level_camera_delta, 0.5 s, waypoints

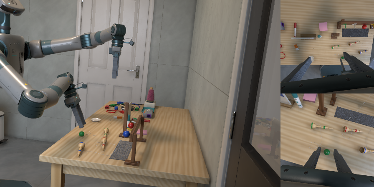R -283 427 1424, 40 92 1, 2 0 -100, 51. L -135 155 1567, 0 100 0, 3 0 -100, 128. Camera 1258, 1 16 99, 100 -9 0

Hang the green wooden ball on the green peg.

R500553500500500497500 L500500500500500500500
